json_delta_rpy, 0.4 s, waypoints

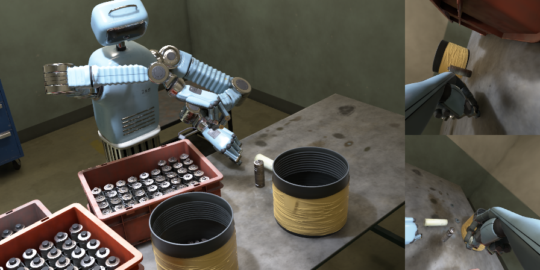R 571 23 1062, -3 -3 -100, 71 70 -4, 0, tips 16 81 126, 25 92 127, 7 93 127, -9 63 64, -21 62 56. L 477 175 819, 5 51 -86, -99 11 0, 0, tips 17 -73 126, 17 -101 128, 7 -68 75, -9 -63 65, -21 -61 57. Camera 1718 -818 1793, -72 50 -47, 61 79 -10

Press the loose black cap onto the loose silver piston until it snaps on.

{"right": {"position": {"x": 0.0, "y": -0.2, "z": 0.0}, "thumb": {"thumb_x": 0.4, "thumb_y": 0.6, "thumb_z": -0.3}, "index": {"index_x": 0.3, "index_y": 0.0, "index_z": -0.4}, "middle": {"middle_x": -0.1, "middle_y": -0.2, "middle_z": -0.5}, "ring": {"ring_x": -0.5, "ring_y": 0.1, "ring_z": -0.6}, "little": {"little_x": 1.4, "little_y": -1.2, "little_z": 0.5}}, "left": {"position": {"x": -0.6, "y": 2.9, "z": 2.9}, "rotation": {"roll": -15.8, "pitch": 1.5, "yaw": -0.2}, "thumb": {"thumb_x": -0.4, "thumb_y": -3.0, "thumb_z": -1.3}, "index": {"index_x": -0.2, "index_y": 2.9, "index_z": -1.1}, "middle": {"middle_x": 0.0, "middle_y": 0.4, "middle_z": -0.5}, "ring": {"ring_x": -0.1, "ring_y": -0.5, "ring_z": -0.5}, "little": {"little_x": 1.5, "little_y": 0.2, "little_z": 1.0}}}
